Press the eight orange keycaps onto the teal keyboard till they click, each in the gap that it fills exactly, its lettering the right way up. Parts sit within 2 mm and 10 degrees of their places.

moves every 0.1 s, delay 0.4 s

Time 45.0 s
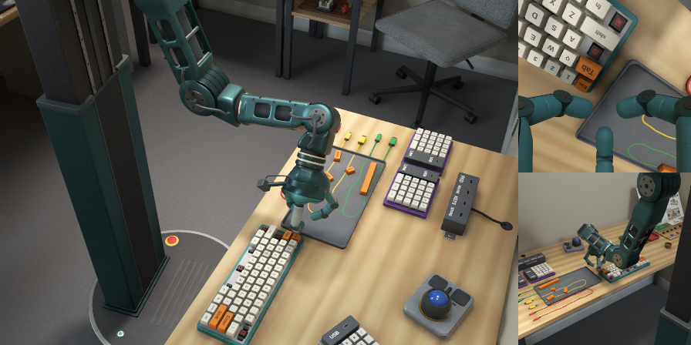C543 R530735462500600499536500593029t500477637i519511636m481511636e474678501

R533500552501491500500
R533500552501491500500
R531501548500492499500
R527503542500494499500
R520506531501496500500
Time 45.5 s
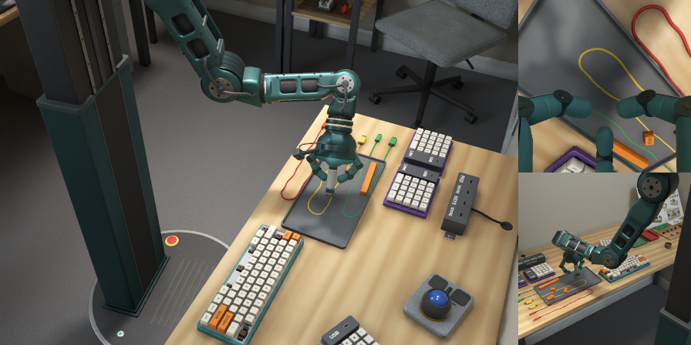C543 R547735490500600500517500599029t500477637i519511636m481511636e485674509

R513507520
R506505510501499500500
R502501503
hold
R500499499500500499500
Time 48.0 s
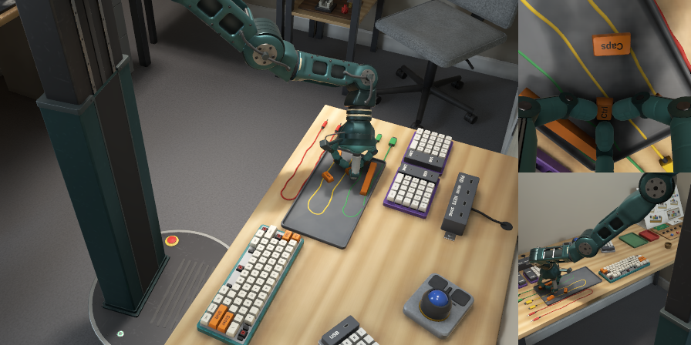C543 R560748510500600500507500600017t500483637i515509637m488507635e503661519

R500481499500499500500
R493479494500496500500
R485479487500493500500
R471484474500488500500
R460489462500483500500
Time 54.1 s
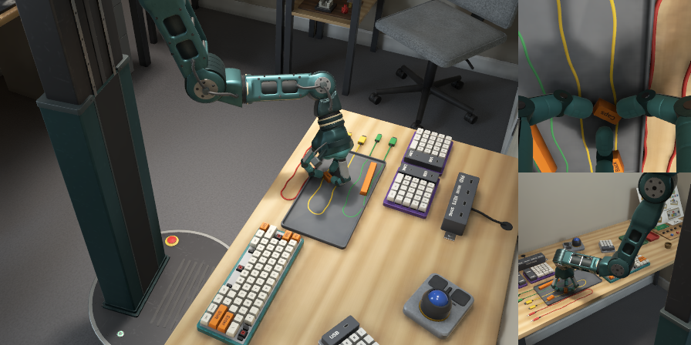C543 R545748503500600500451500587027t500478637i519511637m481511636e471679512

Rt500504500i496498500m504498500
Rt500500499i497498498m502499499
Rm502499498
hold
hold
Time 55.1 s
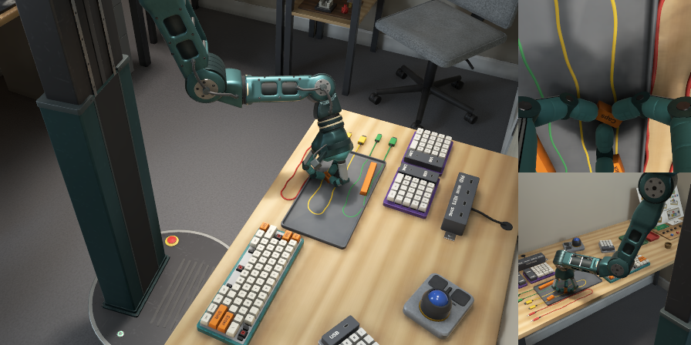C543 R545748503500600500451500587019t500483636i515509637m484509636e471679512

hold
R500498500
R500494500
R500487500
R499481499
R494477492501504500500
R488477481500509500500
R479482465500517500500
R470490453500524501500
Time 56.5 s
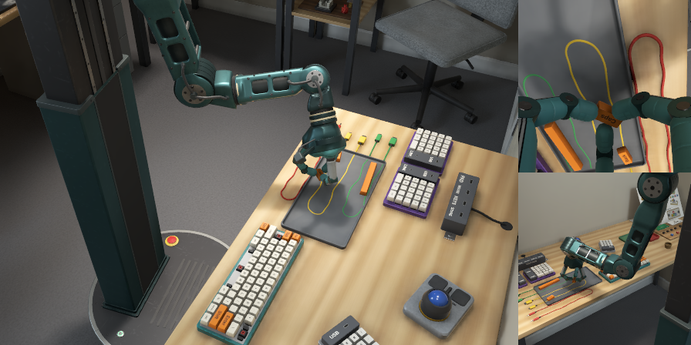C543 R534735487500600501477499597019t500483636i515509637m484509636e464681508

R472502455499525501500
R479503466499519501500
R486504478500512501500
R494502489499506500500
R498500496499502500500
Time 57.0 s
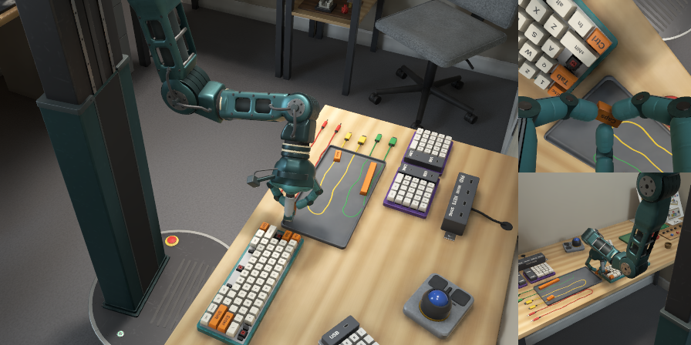C543 R517735460500600501529499596019t500483636i515509637m484509636e462681503

R500500500
hold
hold
hold
hold
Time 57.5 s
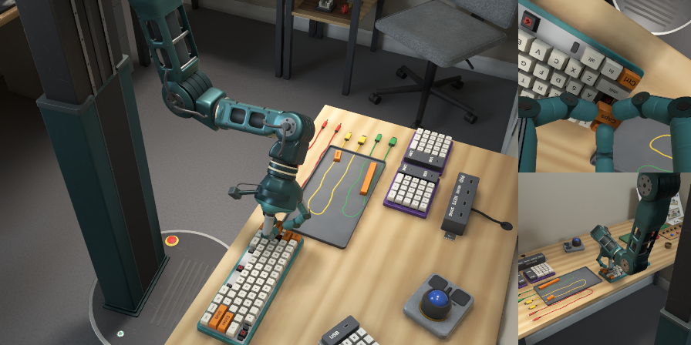C543 R511737451500600500544500590019t500483636i515509637m484509636e463681501

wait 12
R500505500500501500500
R500509500500502500500
R501509500
R501506500
R500504501
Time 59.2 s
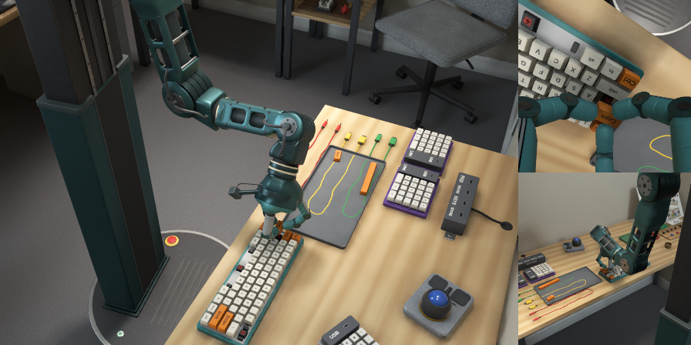C543 R512737451500600500544500590019t500483636i515509637m484509636e463680501

R500504501
R500503500t500499500i499499499m501499499
R500502500t500496500i502501499m498501499
Rt500495501i504502500m496502500
R500501500i504503500
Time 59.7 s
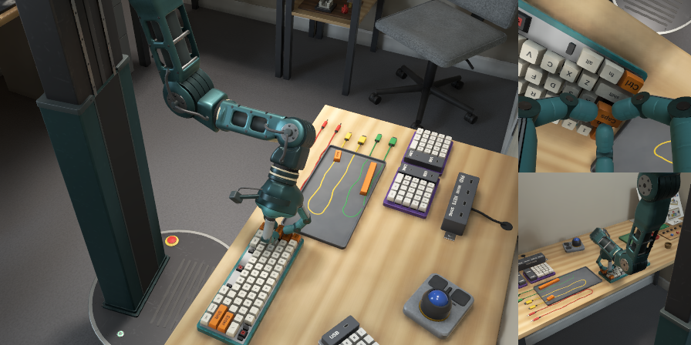C543 R512741451500600500545500589019t500483636i515509637m484509636e463680500

hold
Rt500499500
R500499500
R499495500
R500490502
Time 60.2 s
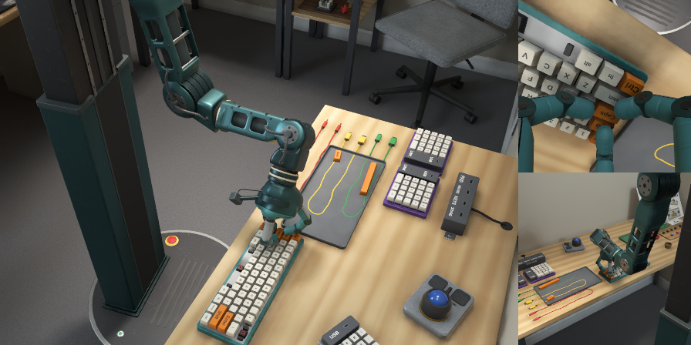C543 R512742451500600500545500589027t500479636i518511637m481511636e463680500

R506486512500499500500
R515486526500497500500
R524490541500495500500
R531496553500493500500
R534499558500492500500
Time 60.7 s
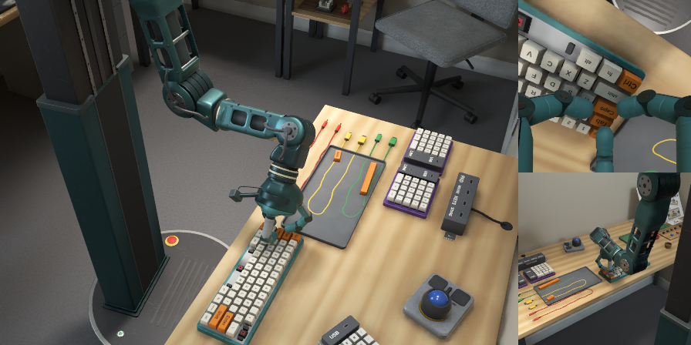C543 R513738453500600500545500589028t500478636i519511637m481511636e463680501

R534500559501492500500
R534500559501493500500
R534500559501494500500
R535500559501495500500
R534500558501495500500
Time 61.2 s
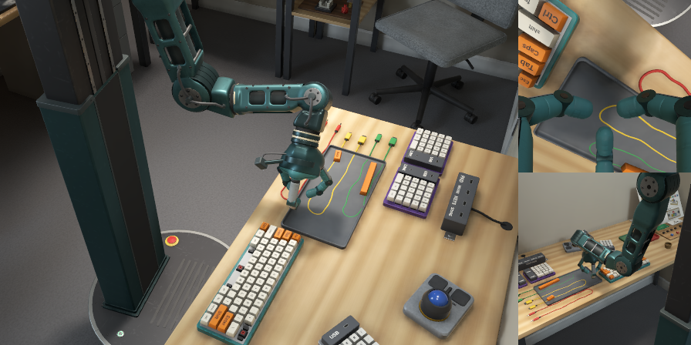C543 R528735480500600499534501594028t500478636i519511637m481511636e469680507

R532501555
R529503549501498499500
R522506537
R514507524
R506505512
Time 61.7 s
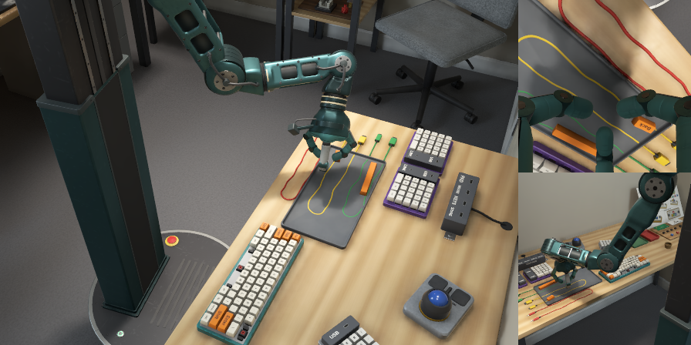C543 R546735511500600499525501597028t500478636i519511637m481511636e486673517

hold
hold
hold
R500500499
hold
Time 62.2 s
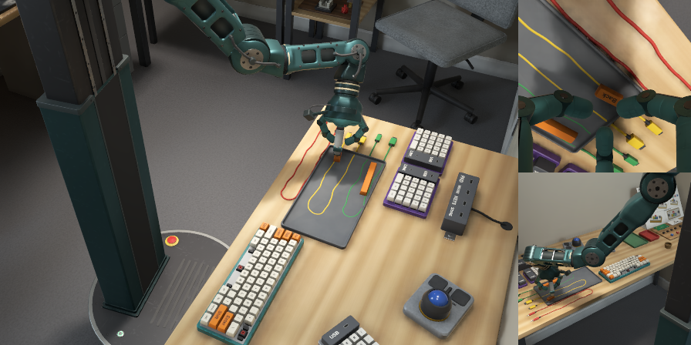C543 R553738523500600500524500597028t500478636i519511637m481511636e494667523

R501500499
R501500499
hold
hold
R499511501
R498522501
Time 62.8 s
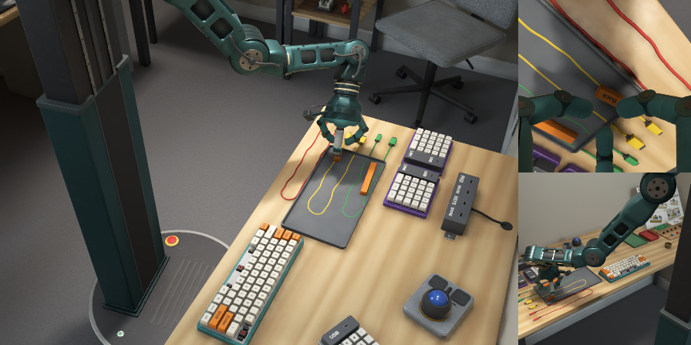C543 R553738522500600500524500597028t500478636i519511637m481511636e494667522

R499523501500500501500
R500517500
R500511500t500502499i497498498m503498498
R500505500t500503500i498499500m502499500
R500501500t500505500i496498500m504498500
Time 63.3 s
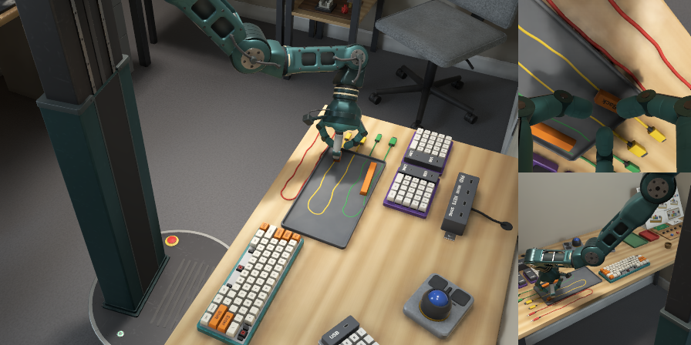C543 R552744522500600500524500597028t500478636i519511637m481511636e497665523

Ri497498501m503498501
Rt500504500i496498500m504498500
Rt500501500i498499500m501499500
Rt500501499i497498498m502499498
hold
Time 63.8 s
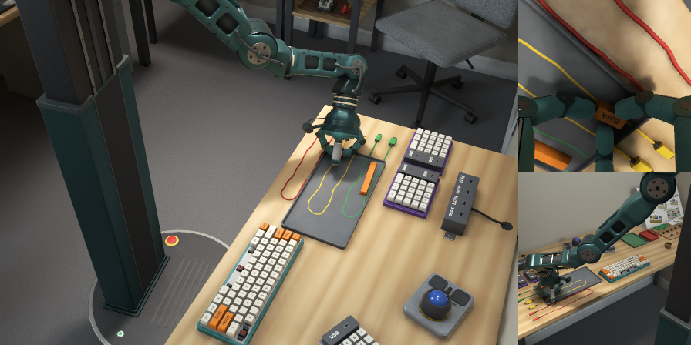C543 R552748522500600500524500597022t500482636i517510636m483510636e498664524

Rt500501499m503498498
hold
hold
hold
hold
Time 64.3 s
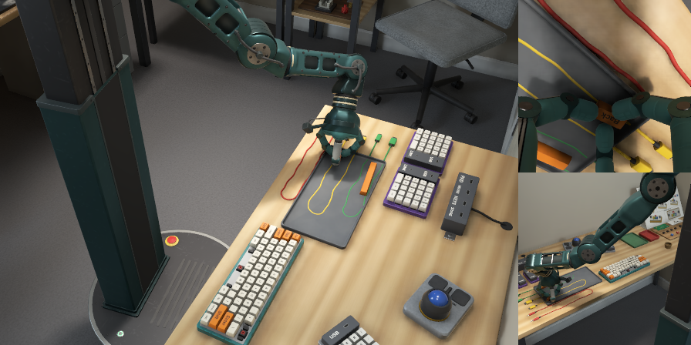C543 R552748522500600500524500597018t500484636i515509637m485509636e498664524

hold
R500500501
hold
hold
hold
R500498499
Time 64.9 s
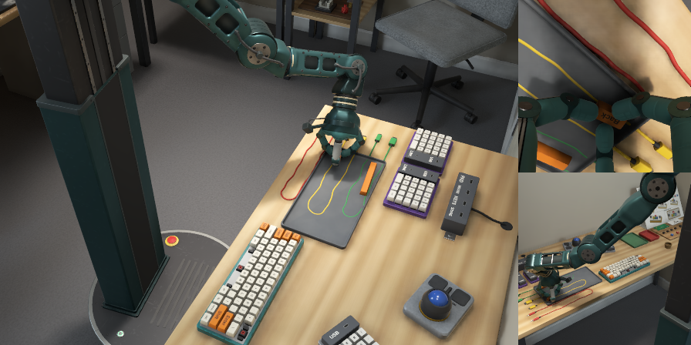C543 R552748522500600500524500597018t500484636i515509637m485509636e498664524

R500495499500500499500
R499488499
R498481498
R495476489
R490476476
R482483460500501500500
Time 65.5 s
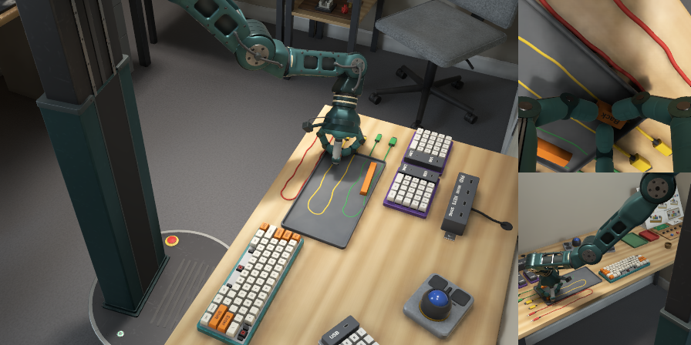C543 R552745522501600500524500597018t500484636i515509637m485509636e496666523

R476491448500502500500
R474497442499504501500
R474499441499504501500
R474500442500505500500
R474500442500505500500
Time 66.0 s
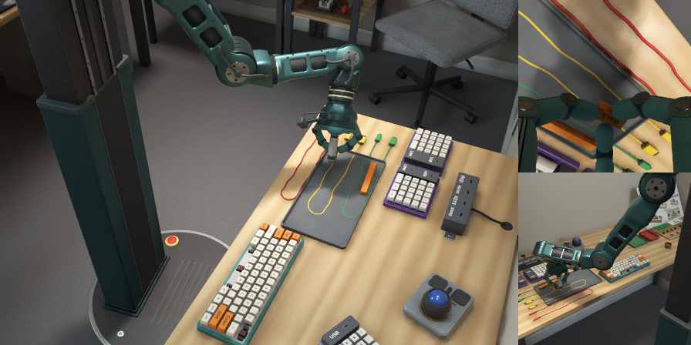C543 R545736507501600500525499597018t500484636i515509637m485509636e484674515

R474500442499506500500
R474500442499506500500
R474501442499506500500
R474500442499506500500
R474500442499505500500
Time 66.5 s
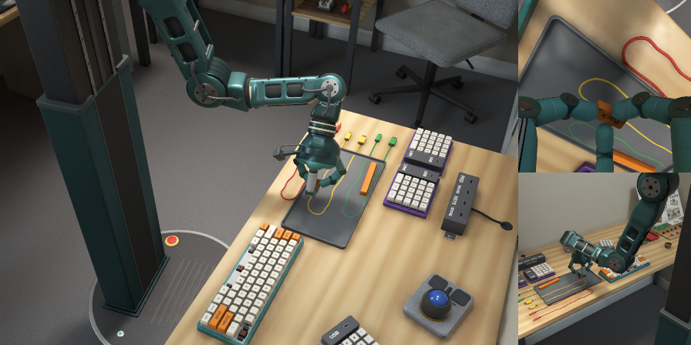C543 R532735476500600501534499594018t500484636i515509637m485509636e473678505

R474500442499504500500
R474500442499504500500
R475500442499503500500
R475500442499502501500
R475500442
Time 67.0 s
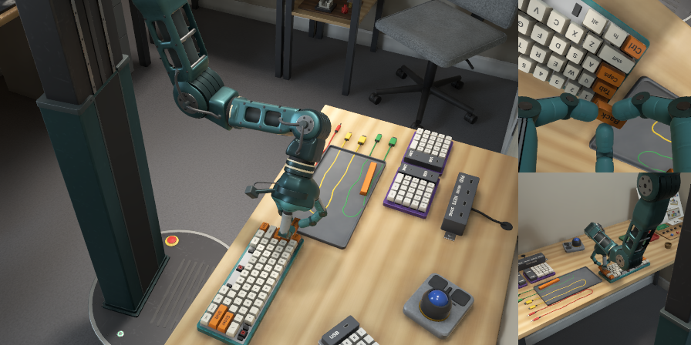C543 R517735445501600501543499590018t500484636i515509637m485509636e469678496

R475499442
R475499442
R477500445499499500500
R479501450499498500500
R484502462499498500500i496498498
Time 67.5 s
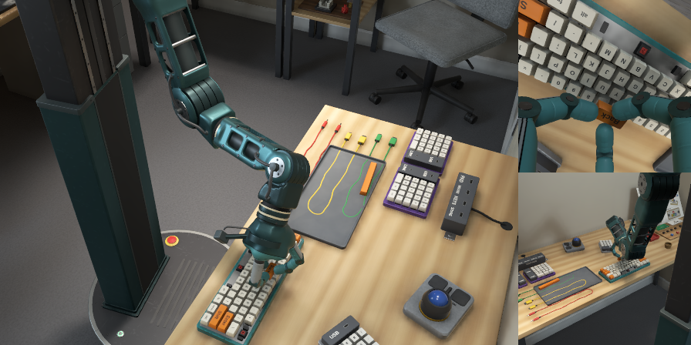C543 R503735414500600501546499589018t500484636i515509637m485509636e470674481

R489503474
R495502488499499500500
R499500496
hold
hold
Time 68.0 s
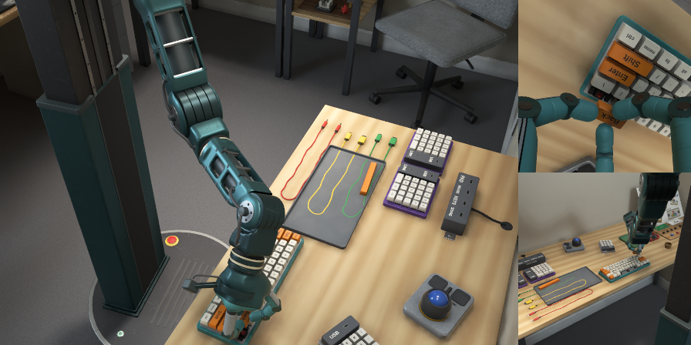C543 R493736391500600500544500590018t500484636i515509637m485509636e471666465

hold
hold
R500505501
R500510502501501500500
R501510502
R501507500t500500501
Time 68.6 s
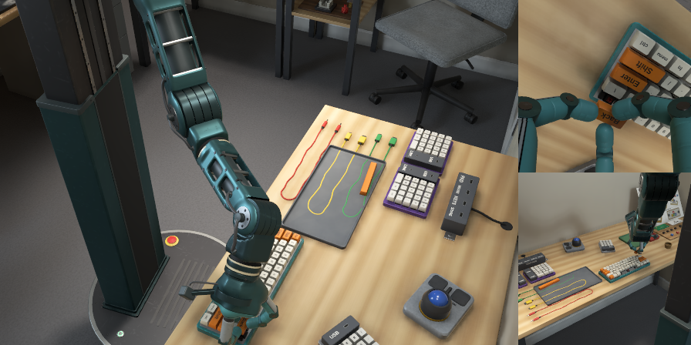C543 R493736390500600500544500590018t500484636i515509637m485509636e471665464

R500506500
R500504500i497499498
R500503500t500500499i499500499m501500499
R500502500i501500500m499500500
Rt500498499i501501500m499501500
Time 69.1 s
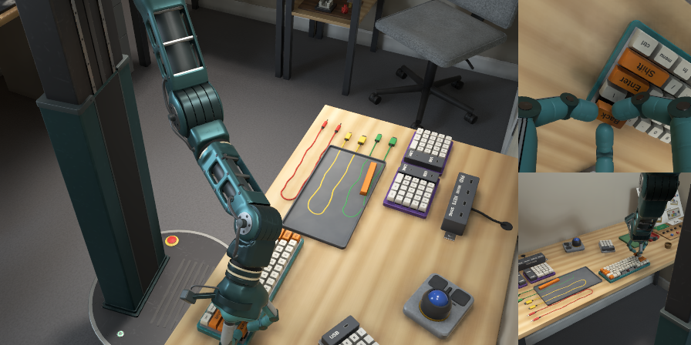C543 R493741391500600500544500590018t500484636i515509637m485509636e472664462

Rt500497500i502501500m498501500
Rt500495500i504502500m496502500
Rt500496501
hold
hold
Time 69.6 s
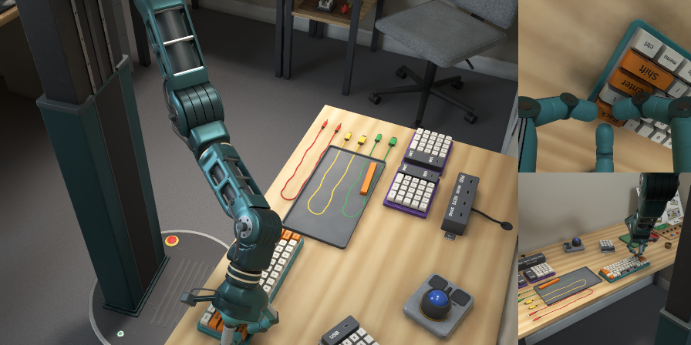C543 R493742391500600500544500590020t500483636i516509637m484509636e472663462

R500495500
R501489502499500500500
R507485512499497500500
R516486526500495500500
R526490540500492500500
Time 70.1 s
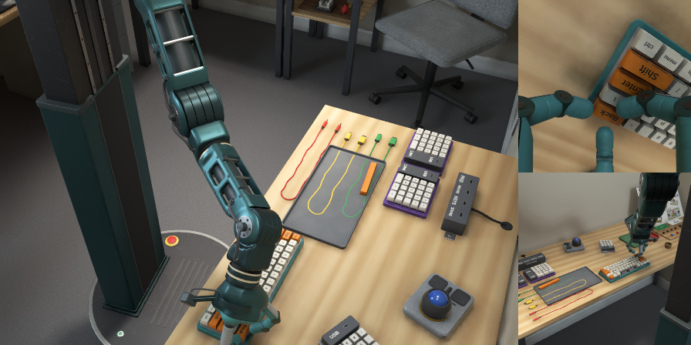C543 R493742391500600500544500590028t500478636i519511637m481511636e472664462

R533496550500489500500
R536500554501487500500
R536500554501486500500
R536500554501486500500
R535501554501485500500
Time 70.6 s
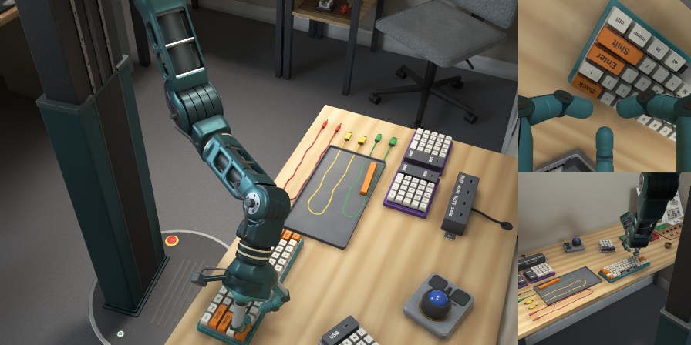C543 R501735403500600499536501593028t500478637i519511637m481511636e471672477

R535500553500485500500
R535500554500484500500
R536500554501484499500
R536501553501484499500
R536500553501484500500
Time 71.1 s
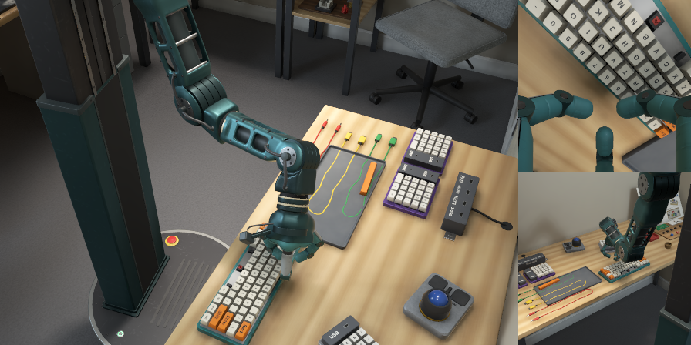C543 R520735432500600499511501599028t500478637i519511637m481511636e471677492

R536500554501484500500
R536500554501484500500
R536500553501484500500
R536500553501485499500
R536500553500485499500
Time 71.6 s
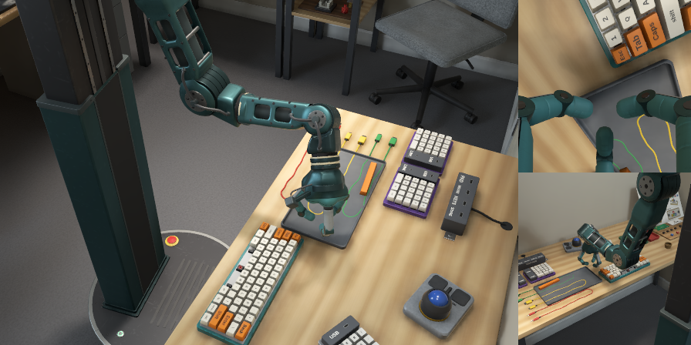C543 R539735461500600499481501598028t500478637i519511637m481511636e474677501

R535500554500486500500
R535500553501487500500
R534501550501488499500
R531503546501490499500
R523506535501493500500
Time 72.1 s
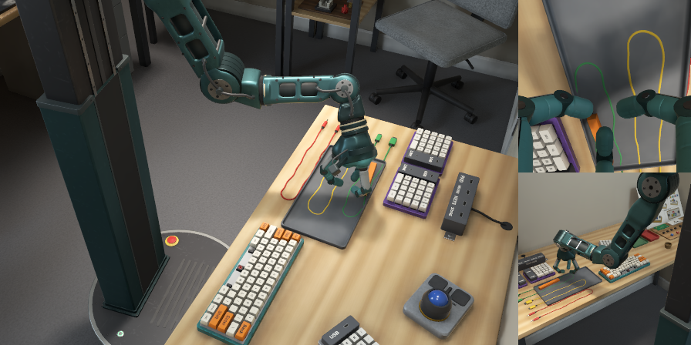C543 R558735489500600499454501589028t500478637i519511637m481511636e486673509

R516507524500495500500
R508506511
R502502503
hold
hold
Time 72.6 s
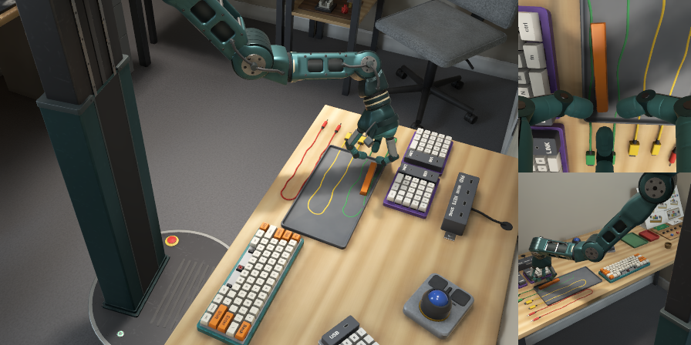C543 R573737512499600500439500579028t500478637i519511637m481511636e500663518

hold
hold
R500511500501499500500
R499521500t500501500i498499500m502499500
R499522499t500503499i497498498m503499499
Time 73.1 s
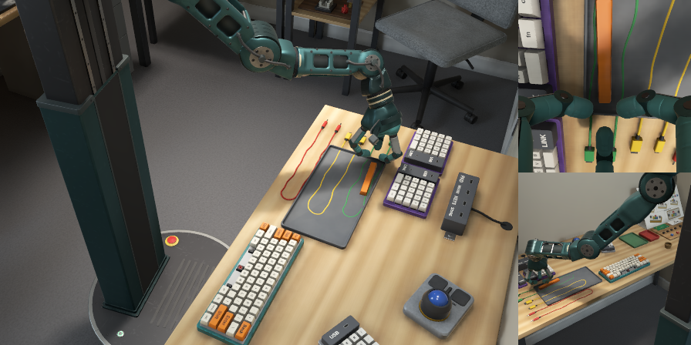C543 R575738514500600499438500579028t500478637i519511637m481511636e501663518

R500516500t500503500i498499500m502499500
R500510500t500505500i496498500m504498500
R500505500i496498501
R500502500t500504500i496498500m504498500
Rt500500499i499499499m501499499
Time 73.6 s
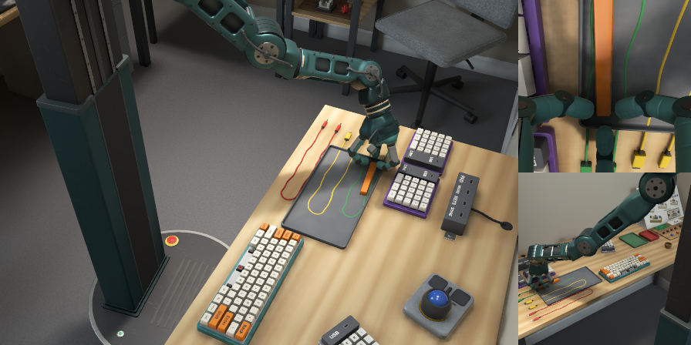C543 R574746514500600500437500578024t500480636i517510636m482510636e505659519

Rt500501499i497498498m501499499
hold
Rt500502499m502499499
hold
hold
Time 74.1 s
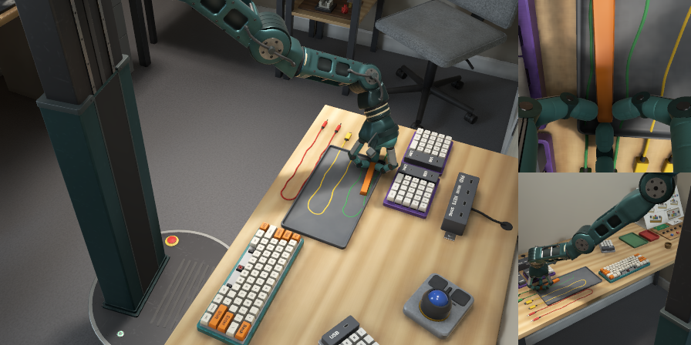C543 R574748514500600500437500578018t500483636i515509637m486508635e506658519

R500498500
R500494500
R500487500
R499482498
R495479492500499500500
R490479484500497500500
R481484469500494500500
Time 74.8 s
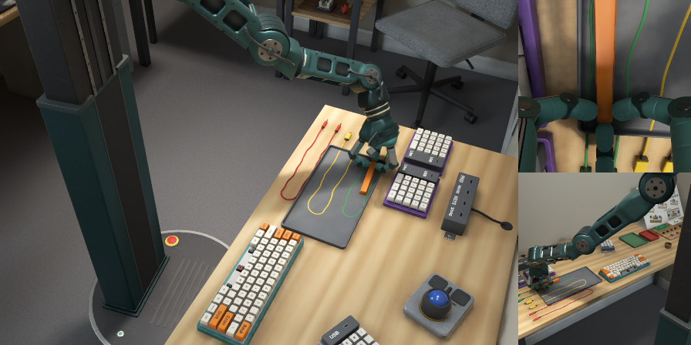C543 R574746514500600500437500578017t500483636i515509637m487508635e504661519

R474489455500492500500
R469494447500492500500
R469497447500492500500
R469500447500492500500
R470501447500493500500
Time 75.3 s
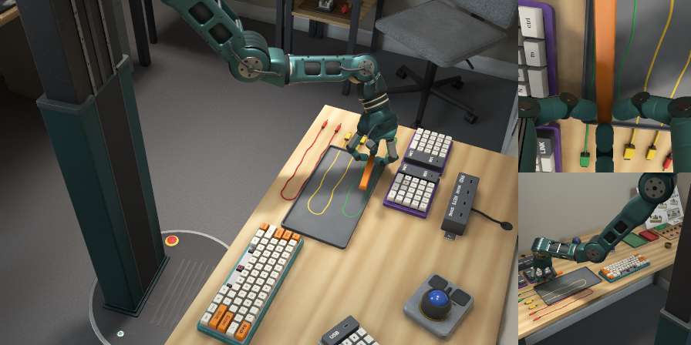C543 R569736505500600500433500574017t500483636i515509637m487508635e489671512

R472501451500494500500
R475500457499495500500
R481500468499496500500
R487500479
R494500490
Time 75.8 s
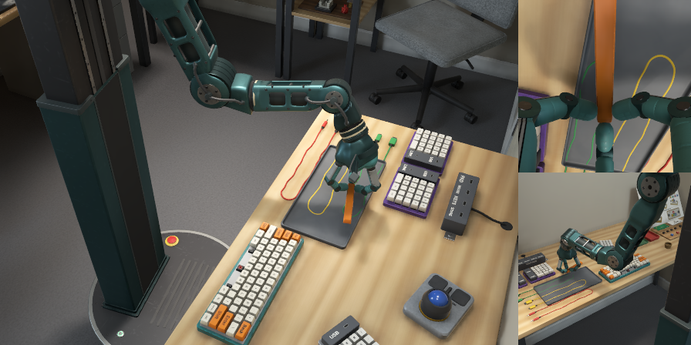C543 R552735477501600501423500564017t500483636i515509637m487508635e473678502

hold
hold
hold
hold
B497500495
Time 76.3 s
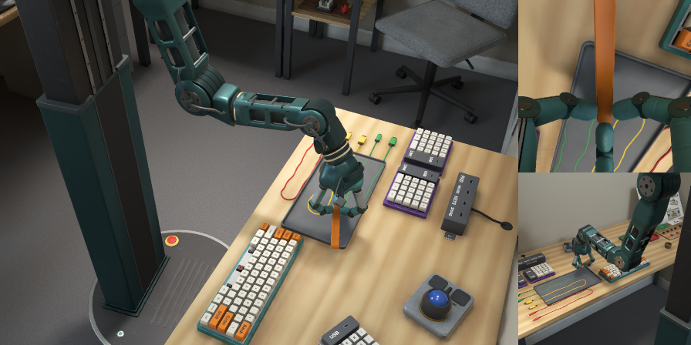C543 R545735464501600501421500561017t500483636i515509637m487508635e470679500

R500500500500499500500 B489500483
B477501466
R497498499 B466501454
B459501448
B457501444
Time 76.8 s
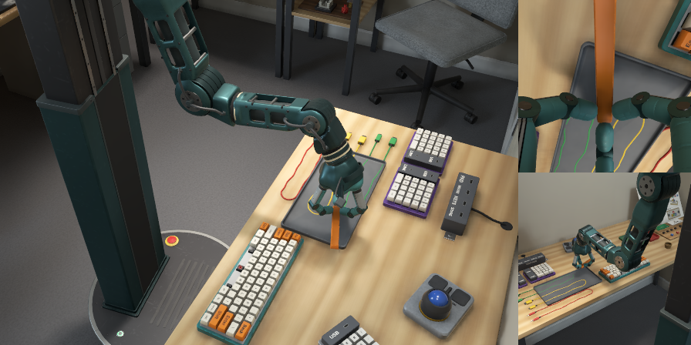C543 R544736463500600500421500562017t500483636i515509637m487508635e468679500

R499499501 B460501444
B467501452
B477500466
R503502499 B489500485
R503502500
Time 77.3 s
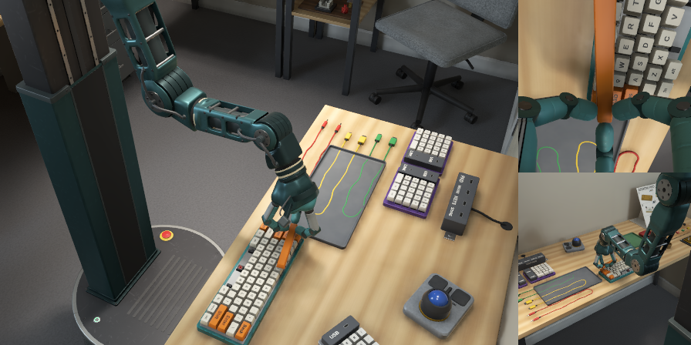C543 R512735448501600500435500576017t500483636i515509637m487508635e445679500

hold
hold
hold
hold
hold
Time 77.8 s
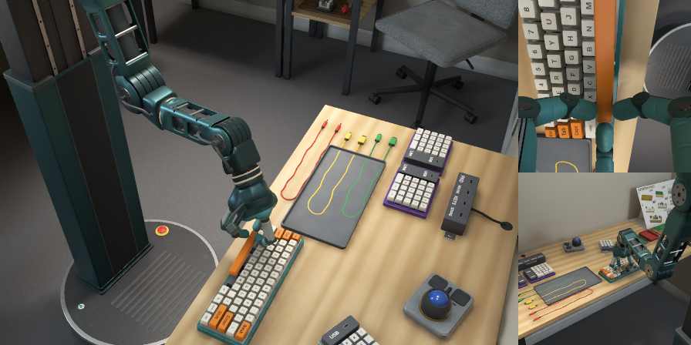C543 R499735445501600500441500581017t500483636i515509637m487508635e438679501

hold
hold
hold
hold
R496499497500501500500
